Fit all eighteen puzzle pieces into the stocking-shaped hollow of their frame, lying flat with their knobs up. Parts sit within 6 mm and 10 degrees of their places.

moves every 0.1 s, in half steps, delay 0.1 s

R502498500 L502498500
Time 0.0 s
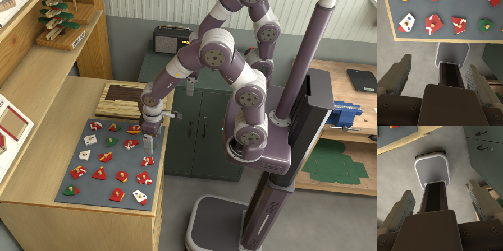C546 R522726522500600500523500597094e565612521 L485728443500600500523500597094e530618435

B500500502
B501499508
B502498515
B503497523
B503496531
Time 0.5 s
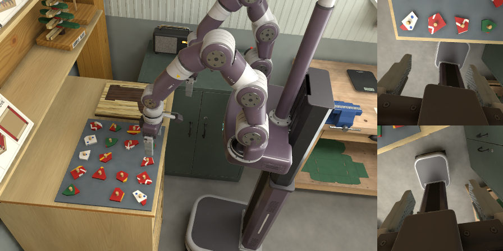C546 R520726520501600500519500598094e562612521 L486728439500600500519500598094e531618433

B504495538
B505495545
B506494551
B507493557
B507493563
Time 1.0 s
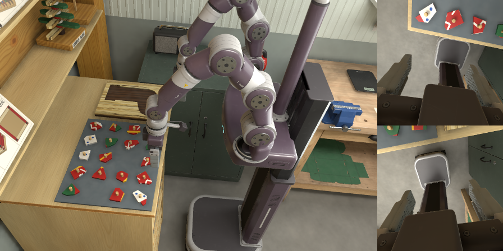C546 R510726510501600500501500600094e551612518 L491728424500600500501500600094e537618426

B508492568
B509491572
B509491575
B509492578
B509491580
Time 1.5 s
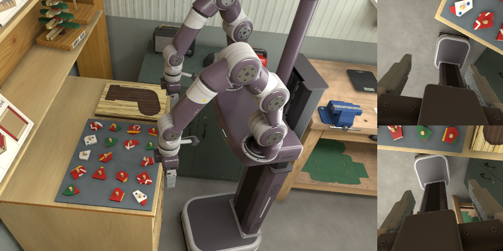C546 R498726491501600500473500596094e536612510 L504728403500600500473500596094e547618418

B509491581
B510490582
B510490581
B509491581
B509491580
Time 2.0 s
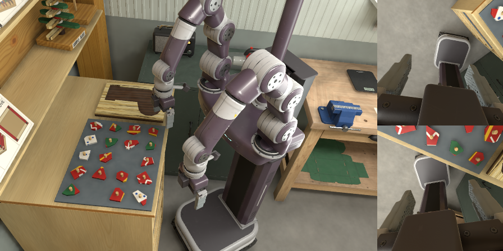C546 R492726466500600501445500583094e522612496 L524728385500600500445500584094e561618412

B509491579
B509491575
B509492570
B508492567
B507493562
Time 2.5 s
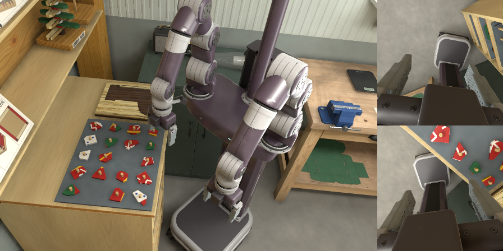C546 R494726444500600501424500565094e514612481 L547728374500600500424500565094e575618411

B506493557
B506494550
B505495545
B504496537
B503496530
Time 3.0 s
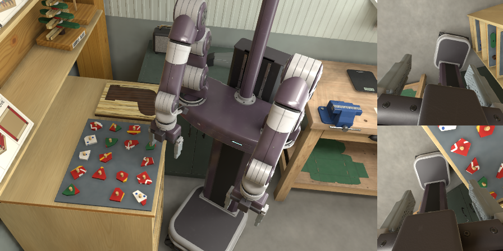C546 R498726429500600501413500550094e511612470 L563728371500600500413500550094e584618412

B503497523
B502498515
B501499507
hold
hold
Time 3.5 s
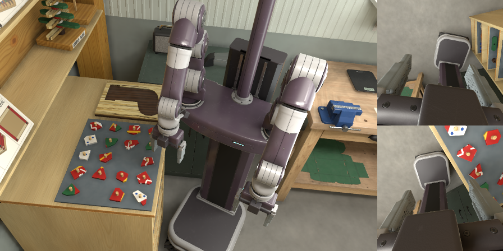C546 R500726426500600501411500545094e511612467 L568728371500600500411500545094e586618413

R492520498498504500460
R480546491498508500460
R469570487500514500460
R461584482500518500470
R459586480498518502500
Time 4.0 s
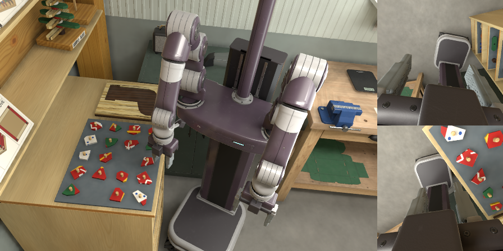C546 R494740423501600501416500554026e504620453 L568728371500600500411500545094e586618413

R459582482498518502500
R459576484498520502500
R459570484498520502500
R457562482498520502500
R457554482498518502500
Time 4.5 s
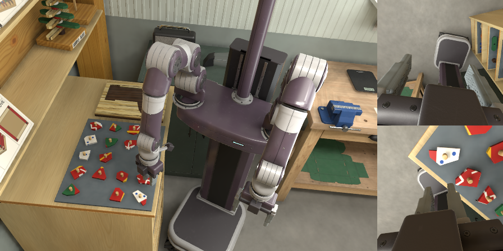C546 R482761418501600500427500568026e492636439 L568728371500600500411500545094e586618413

R463544482498516502500
R471532487498514502500
R478524491500510502500
R484518495500506500500
R492508498498504500500
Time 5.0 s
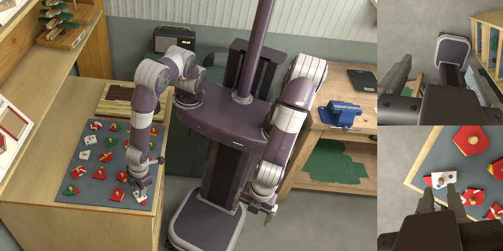C546 R475770414500600500435500576026e486645434 L568728371500600500411500545094e586618413

hold
hold
hold
R502500502
R502512502
R504532504
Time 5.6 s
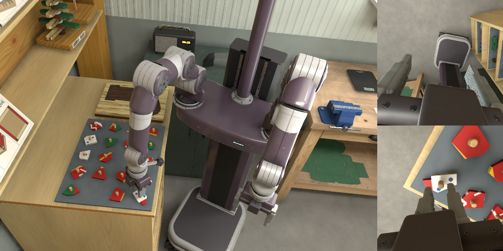C546 R475772414500600500435500576026e485647434 L568728371500600500411500545094e586618413

R504540504
R504534504
R502522502
hold
hold
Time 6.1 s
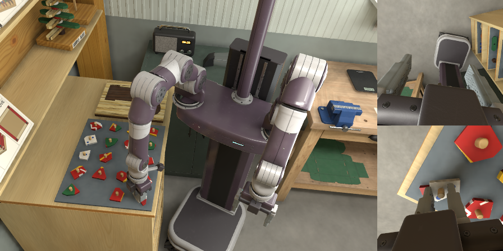C546 R475779414500600500435500576026e484653431 L568728371500600500411500545094e586618413

hold
hold
hold
R502498502
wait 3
R500498502500500500475
hold
hold
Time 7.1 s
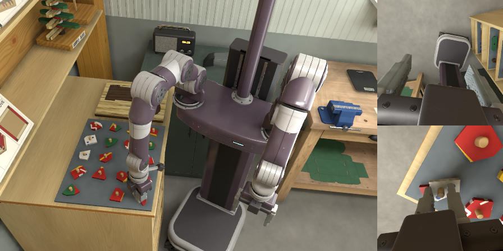C546 R475779415500600500435500576011e484653431 L568728371500600500411500545094e586618413

R502498502
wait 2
R502478502
R500458508
R493450528500496500500
R484456551502492500500
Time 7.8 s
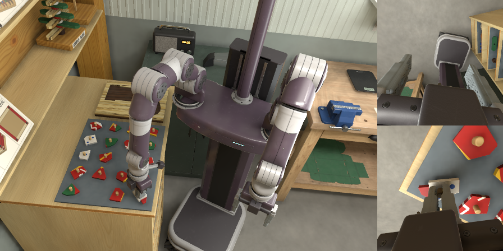C546 R475773416500600499435500576011e484646435 L568728370500600500411500545094e586618413

R472472583502486500500
R461490608502480500500
R456498620500478502500
R458500622502480502500e431492563 Le500502500
R458498624502478500500e430494575
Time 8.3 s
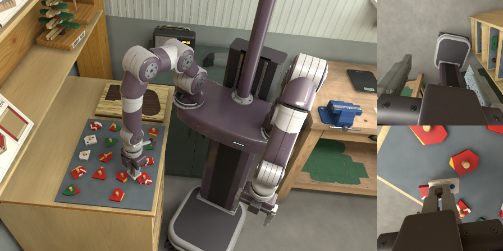C546 R466768441499600499424500565011e471641451 L568728371500600500411500545094e586618413

R456498620502478500500e443498595
R452496620502478502500e451498602 Le500504500
R458498620502480502500
R460500620502480500500
R460500620502478500500
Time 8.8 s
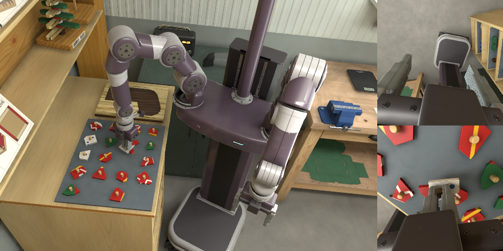C546 R454768474500600499412501548011e458640479 L568728371500600500411500545094e587618413

R458500620502478502500
R458498622502480502500e509508601 Le500498500
R454494624502480500500e520506595
R452492620500478500500e516506587
R458494624502478502500
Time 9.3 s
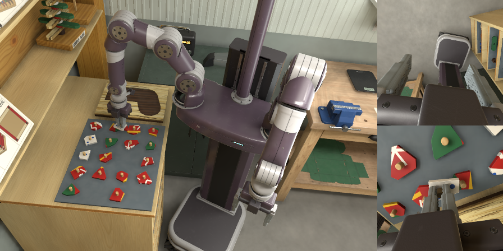C546 R442769506500600499404501530011e458642506 L567728371500600500411500545094e586619413

R458498624502478502500
R458498624502478500500
R458498624504480500500
R458496622504480502500
R461498616502480502500
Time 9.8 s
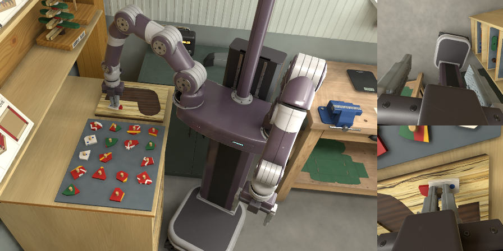C546 R430768539500600499400500510011e459649526 L567727371500600500411500545094e587619413

R469504597502482500500
R477512571502488500500
R484524541504492502500
R493534520
R498524508
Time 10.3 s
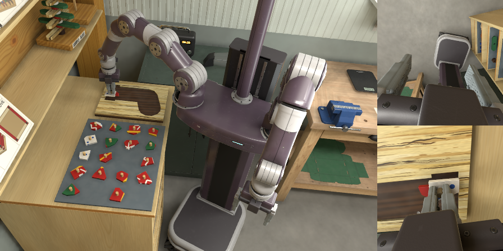C546 R423773559500600500400500497011e458660534 L568727371500600500411500545094e587619413

R500508502
R500498500500500500500
R502498500
hold
hold
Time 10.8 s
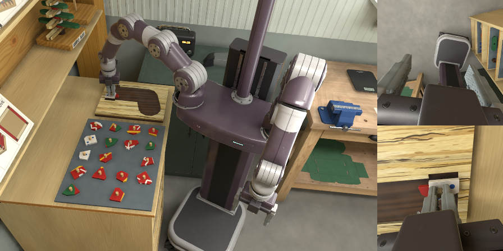C546 R423775560500600500400500497011e458661535 L568727371500600500411500545094e587619413

hold
R502498496
hold
hold
hold
R500498498496500494500
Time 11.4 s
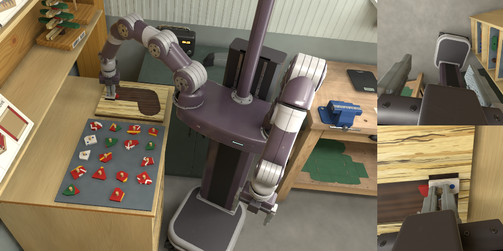C546 R423775559500600500400500497011e458661535 L568727371500600500411500545094e587619413

R500500494491500484500
R502504494491500484500
R502504498496500492500
R502504500
hold
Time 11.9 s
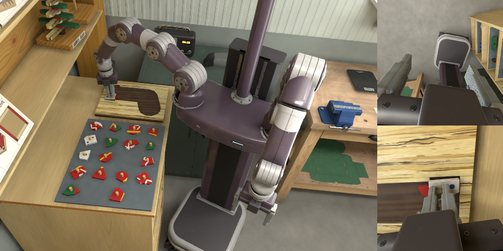C546 R423776558510599495401510497011e456666535 L567727371500600500411500545094e587619413

R502500500
R500498500
R498500500502500502500
R500502498504500508500
R502504498505500512500
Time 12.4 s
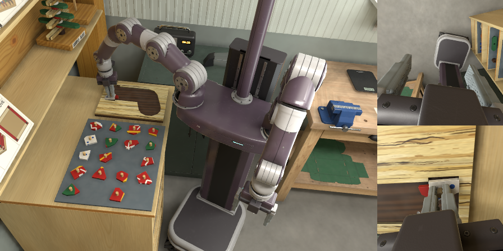C546 R422777558507600496400507497011e456665535 L567727371500600500411500545094e587619413

R504504498507500512500
R504504496506500510500
R502502494
R502502494
R502502496
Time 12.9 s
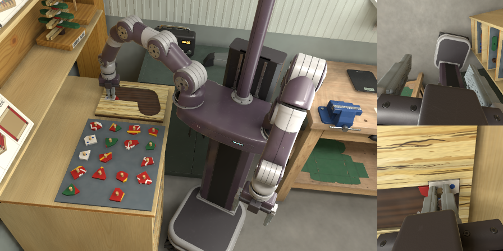C546 R423778558500600500400500497011e457663534 L568727371500600500411500545094e587619413

R502502498
hold
hold
hold
R502500498500500500514
hold
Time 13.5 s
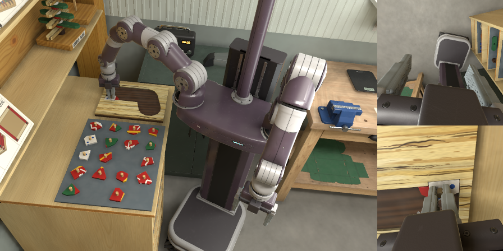C546 R423779557500600500400500497022e457664534 L568727371500600500411500545094e587619413

hold
hold
R502488500
R502468498
R501456484
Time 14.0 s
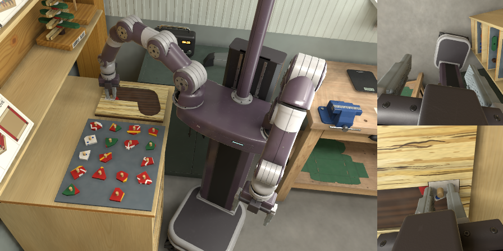C546 R423776557500600500400500497025e457661534 L568727371500600500411500545094e587619413

R498456460
R491466428
R485482391
R482494371
R482498367
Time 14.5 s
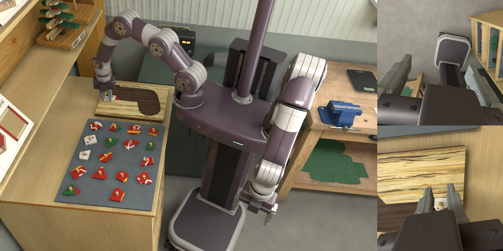C546 R419769535500600501400500497025e454652519 L568727371500600500411500545094e587619413

R482498367
R482498367
R480498365
R482500365
R482498365
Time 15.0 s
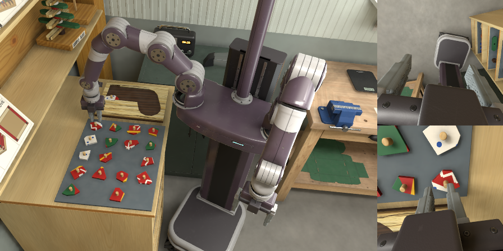C546 R414769499500600501400500497025e450650496 L568728371500600500411500545094e587618413

R482498365
R484500375
R487502391
R490504415
R493508440
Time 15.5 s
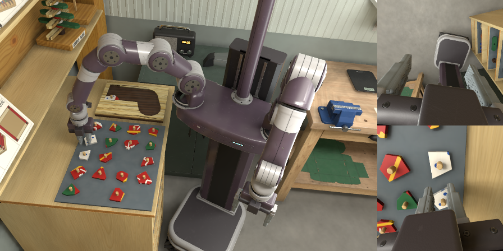C546 R410770468500600501400500497025e449653476 L567728371500600500411500545094e587618413

R498510466
R499504486
hold
hold
R504498500
R504510500
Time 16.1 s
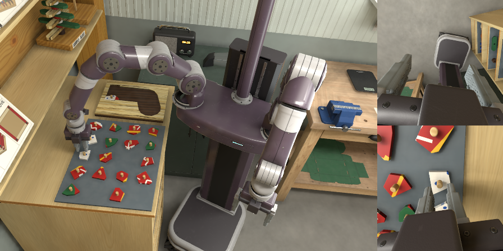C546 R409771463500600500400500497025e448655474 L567728371500600500411500545094e587618413

R504528502
R504538502
R502534502498500502500
R502520502
R504508502
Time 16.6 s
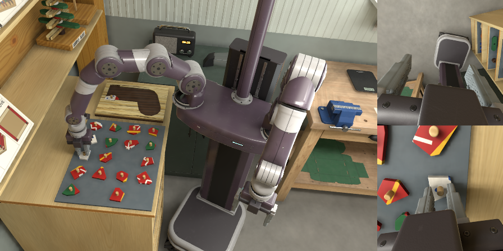C546 R409779463500600500400500497025e446662473 L567728371500600500411500545094e587618413

hold
R502496500
hold
R502498500500500500475
hold
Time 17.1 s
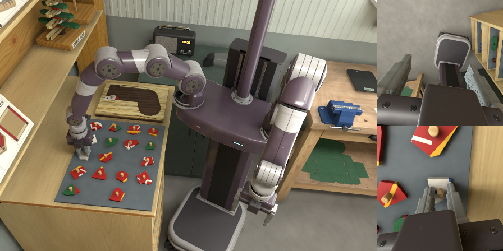C546 R409780463500600500400500497025e446662473 L568728371500600500411500545094e587618413

hold
hold
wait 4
R504496502
hold
hold
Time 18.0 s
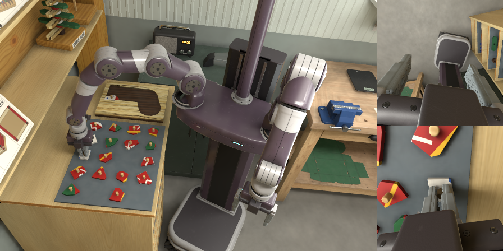C546 R410780464500600500400500497011e446662473 L567728371500600500411500545094e587618413

hold
R504476502
R504456506500504500500
R507450522500518500500
R508454544500538500500
R511470573500562498500
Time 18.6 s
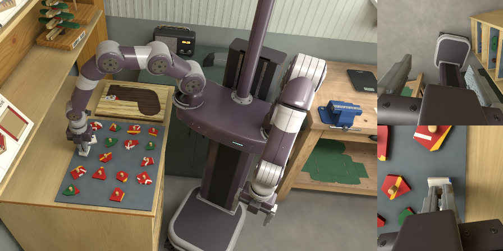C546 R410771467499600500400499507011e449653477 L568728371500600500411500545094e587618413

R512488595500582498500
R513496605500588500500
R513498607502592500500
R515498607502592498500
R515498605500592498500
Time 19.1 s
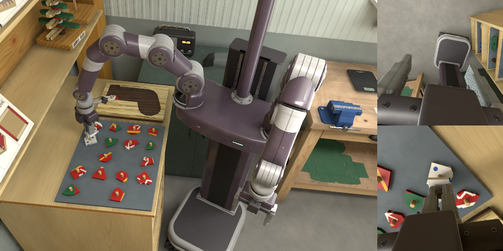C546 R413769493500600500435500576011e450650495 L567727371500600500411500545094e587619413

R515498607500592500500
R513498607502590500500
R513500607502592500500
R513500607500592500500
R515498607500592500500
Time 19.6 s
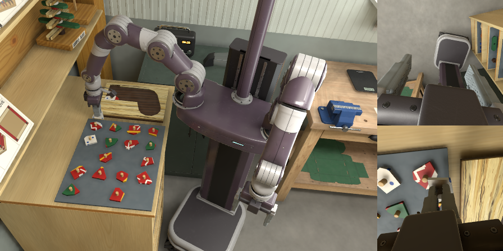C546 R416769522500600499516501599011e453652513 L568728371500600500411500545094e587619413

R513498607502592500500
R513498607502592500500
R513498607500592500500
R513498607500592500500
R513500603502590500500
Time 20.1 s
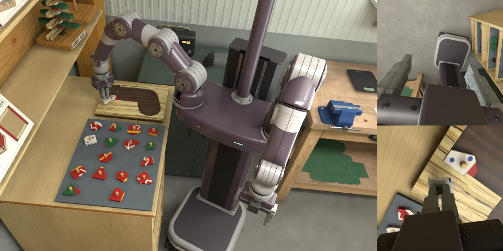C546 R419769550500600499586501552011e457657530 L568727371500600500411500545094e587619413

R512506585502574500500
R509514562502552500500
R504526536502532500500
R501536516502516500500
R500524506
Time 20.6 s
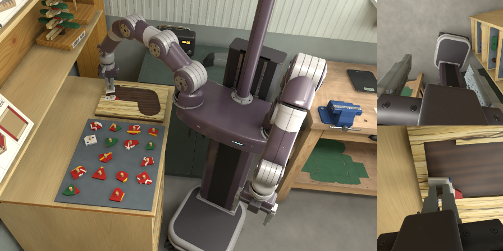C546 R420773568500600500600500502011e459666538 L568727371500600500411500545094e587619413

hold
R502498500
hold
hold
R500502500500502500500
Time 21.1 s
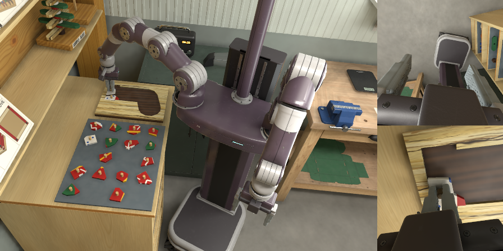C546 R420776568500600500600500501011e459667538 L568727371500600500411500545094e587619413

R498508500
R500510500
R502508500
R500506498
R498504494
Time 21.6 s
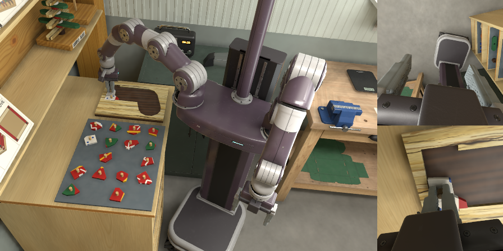C546 R420778569500600500600500500011e458669539 L568727371500600500411500545094e587619413

R500502494
R502502496
hold
hold
R500500500498500500514
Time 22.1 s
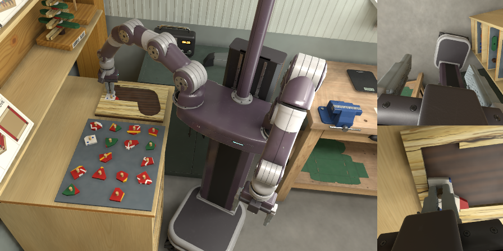C546 R420779568500600500600500500011e458670538 L568727371500600500411500545094e587619413

hold
hold
R504498498
R504492498
R504474498
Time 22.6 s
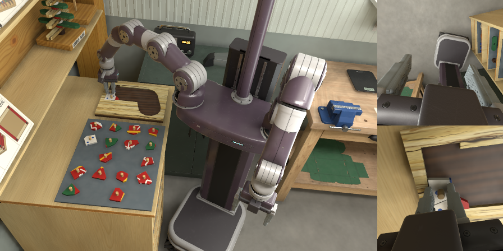C546 R420779568500600500600500500025e458670539 L568727371500600500411500545094e587619413

R506458492
R517454471
R531460445
R548474412500498500500
R559490389
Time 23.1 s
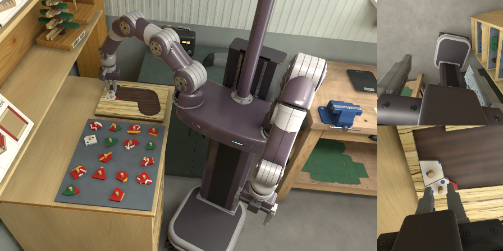C546 R426769556500600500600500501025e461655532 L568727371500600500411500545094e587619413

R564496381500498500500e502446448 Le500502500
R564498379
R566500379498498498500
R566500381498496498500
R566498381
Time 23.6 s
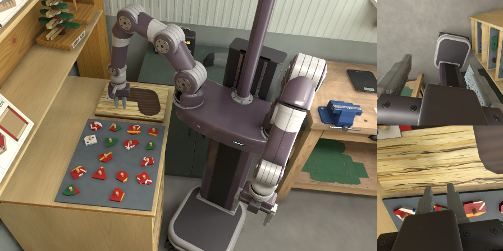C546 R443769524500600501600500503025e461643516 L567727371500600500411500545094e587619413

R566498381498498500500
R566498381498498500500
R566500381e492494408 Le500502500
R564498381498498500500
R564498381496496500500
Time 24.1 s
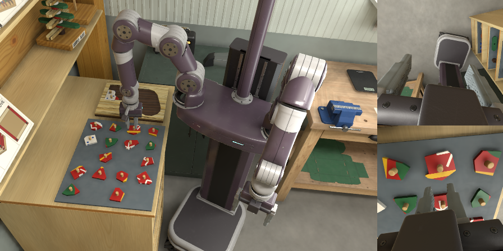C546 R460768492499600501600501504025e460640492 L568728371500600500411500545094e587619413

R566500381
R563500387498498500500
R555502400496498500500
R546504418
R535510442496498498500
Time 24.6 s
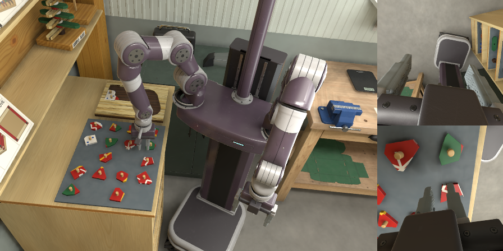C546 R476769464499600501600501506025e470641460 L568728370500600500411500545094e587619413

R522512463
R509506482
hold
hold
hold
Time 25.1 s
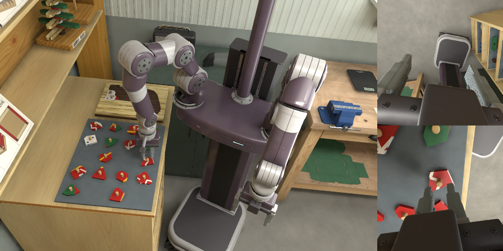C546 R479770459500600500600500507025e472643455 L568728371500600500411500545094e587619413

hold
hold
R500500500
hold
R500500502
hold
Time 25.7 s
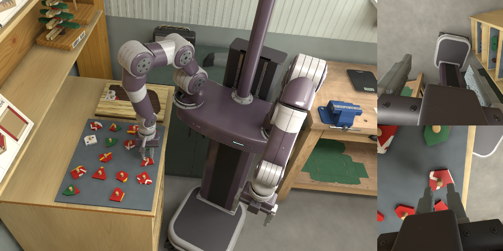C546 R478771459500600500600500507025e472643455 L568728371500600500411500545094e587619413

hold
R500518504
R500538506
R500540504
R500530502
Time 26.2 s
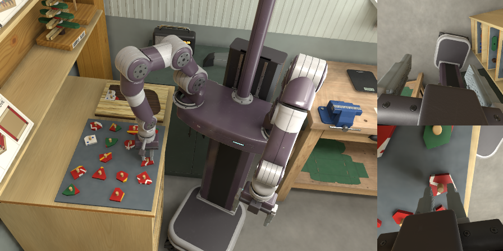C546 R478777459500600500600500507025e469650453 L568728371500600500411500545094e587619413

R500514502
R502502502
hold
hold
R502498500500500502475
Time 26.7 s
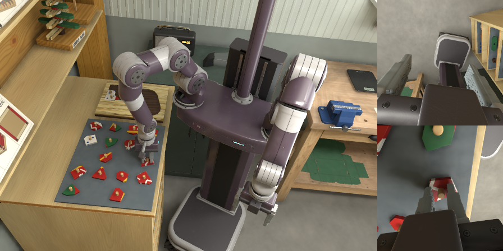C546 R478779460500600500600500507025e468652452 L568728371500600500411500545094e587619413

hold
R502498502500500500500
hold
hold
hold
R500478502
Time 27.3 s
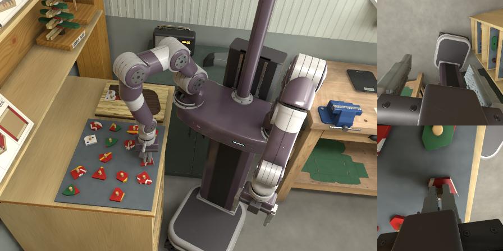C546 R478779460500600500600500507011e468652452 L568728371500600500411500545094e587619413

R500458508500496500500
R493452528500484500500
R482456549500468500500
R468472583502446500500
R459488608502428500500
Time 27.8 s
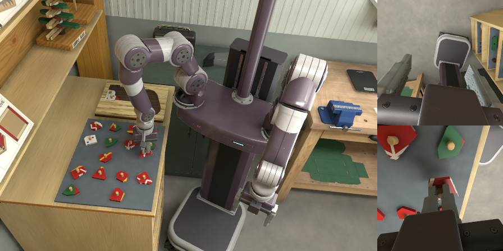C546 R474769470500600499595501531011e466641468 L568728371500600500411500545094e587619413

R458496622504422500500
R462500624504420502500
R464500622504418502500
R462498620506420500500
R458498622504420500500
